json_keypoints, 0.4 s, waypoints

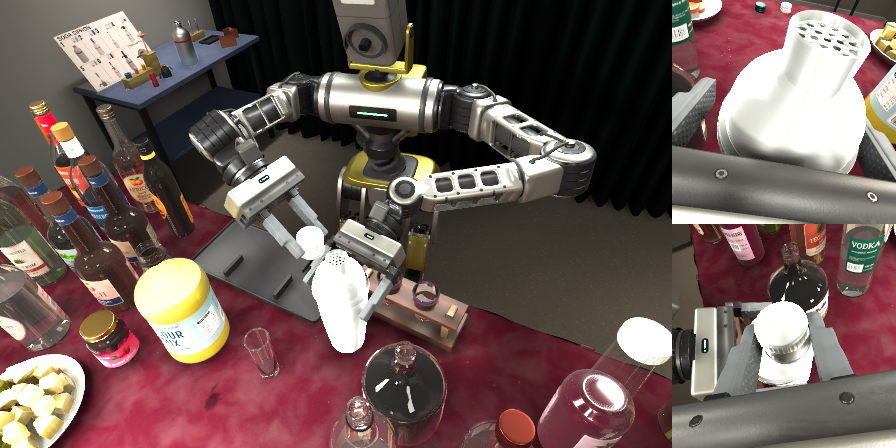R 599 49 272, 29 76 -58, 94 -35 0, 38. L 602 85 158, 89 -31 -34, -33 -94 0, 108. Base. Camera 965 272 694, -66 -31 -68, -35 93 -9
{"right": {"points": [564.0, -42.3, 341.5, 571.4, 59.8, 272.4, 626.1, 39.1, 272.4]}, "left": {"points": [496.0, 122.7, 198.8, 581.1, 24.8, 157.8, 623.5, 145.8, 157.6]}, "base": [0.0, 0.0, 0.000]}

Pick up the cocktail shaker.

{"right": {"points": [572.7, -77.2, 355.5, 579.4, 8.9, 268.7, 624.9, -8.3, 268.8]}, "left": {"points": [489.9, 124.0, 170.4, 575.1, 26.3, 129.3, 617.3, 147.3, 128.8]}, "base": [0.0, 0.2, 0.000]}
